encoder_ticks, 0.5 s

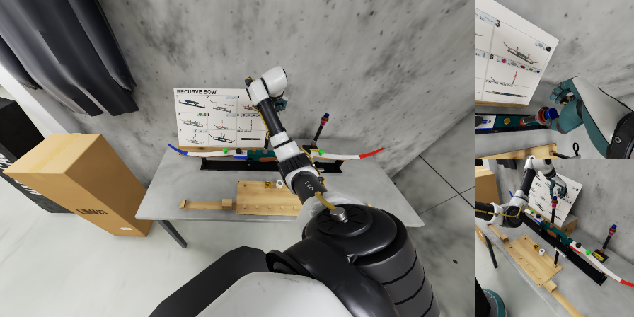R joints 41 36 84 3 -102 43, 508 -548 347, 0 0 -100, 49 -87 -1, 38, tips 9 16 124, 24 70 125, 6 69 125, -10 40 66, -21 39 59. Torso joints 442. Base. Head -34 47. Camera 57 -50 756, 56 -38 -73, -57 -82 0
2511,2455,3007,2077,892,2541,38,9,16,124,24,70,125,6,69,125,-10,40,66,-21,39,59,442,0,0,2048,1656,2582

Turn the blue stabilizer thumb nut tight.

2516,2452,2996,2071,901,2541,20,18,30,124,24,69,125,6,70,125,-10,40,67,-21,39,59,442,0,0,2048,1656,2582
